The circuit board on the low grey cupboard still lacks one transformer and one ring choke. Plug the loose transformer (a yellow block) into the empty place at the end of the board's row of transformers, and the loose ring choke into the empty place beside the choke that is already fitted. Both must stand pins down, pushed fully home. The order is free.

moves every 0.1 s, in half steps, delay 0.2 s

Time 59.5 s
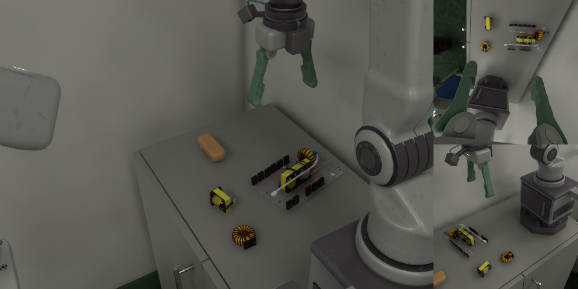C538 R521606422500600501588500547100

hold
R488518500507496503500
R470548502515492506460
R460570502522490511460
R458574504526488514460
R458574504527490516461
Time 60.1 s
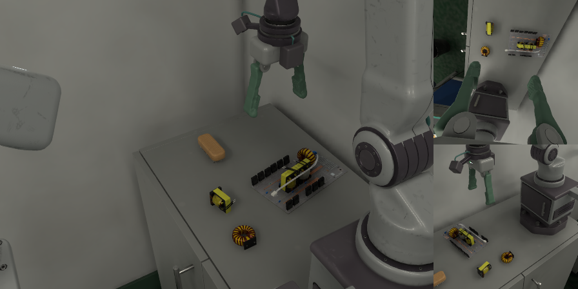C538 R515615423495599510586499551071

R458574504527490516500
R453574511525492517500
R447576522523492519500
R447578522523492517500
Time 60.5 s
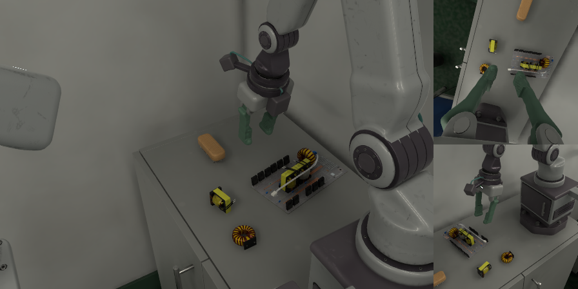C538 R506632424482594527582499557032

R449580514520492515500
R462578504514492512500
R475574494509494507500
R488564486502496502500
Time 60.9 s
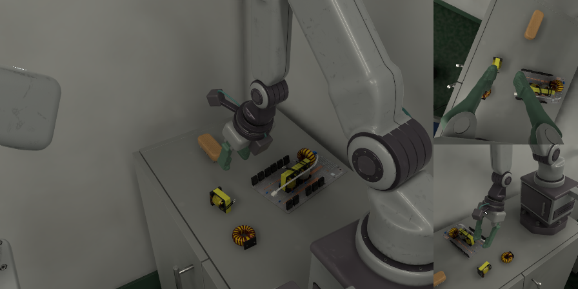C538 R496649426470587538579499562032

R499554482495496497500
R504536487493498497500
R503514493
hold
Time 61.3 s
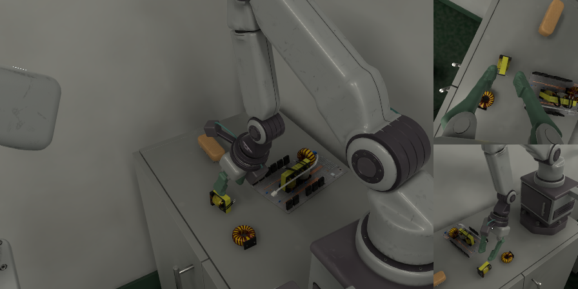C538 R494661423470588537577500564032

R500500500
hold
R500510500
R498526498
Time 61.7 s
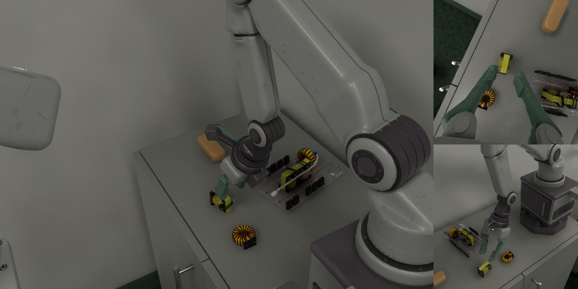C538 R495661423470588536577500564032

R497534496
R497534496
R498530498
R500524498
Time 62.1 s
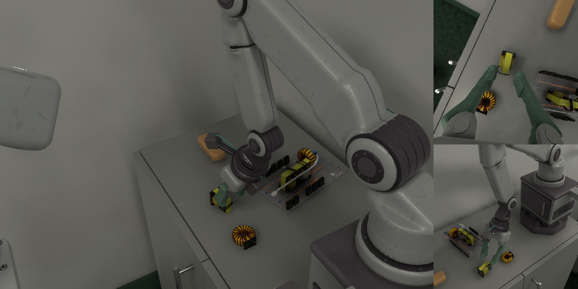C538 R494667422470588536577500564032

R500516498
hold
R500500500500502500500
R500500500500502500468
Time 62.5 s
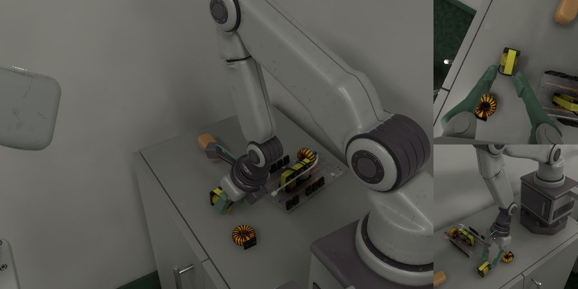C538 R494671422470588536577500564032

R500500500
hold
hold
hold
hold
